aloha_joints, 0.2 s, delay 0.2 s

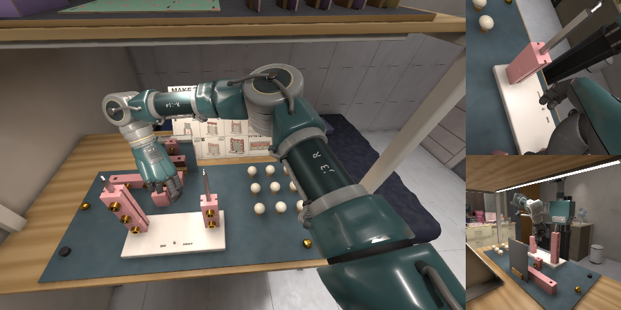R joints 101 6 -106 72 -53 101 36, 484 57 163, 6 13 -99, -89 -43 -11, 70, tips 15 5 124, 23 89 126, 6 90 126, -10 40 66, -22 39 60. Torso joints 649. Base. Head -17 45. Camera 132 -25 593, 68 -21 -71, -29 -96 0
[1.755, 0.103, -1.854, 1.257, -0.933, 1.764, 0.621, 0.73, 0.015, 0.005, 0.124, 0.023, 0.089, 0.126, 0.006, 0.090, 0.126, -0.010, 0.040, 0.066, -0.022, 0.039, 0.060, 0.649, 0.000, 0.000, 0.000, -0.299, 0.780]

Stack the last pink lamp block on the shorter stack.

[1.719, 0.229, -1.866, 1.276, -0.797, 1.474, 1.063, 0.72, 0.015, 0.005, 0.124, 0.023, 0.089, 0.126, 0.006, 0.089, 0.125, -0.010, 0.040, 0.066, -0.022, 0.039, 0.060, 0.649, 0.000, 0.000, 0.000, -0.299, 0.781]
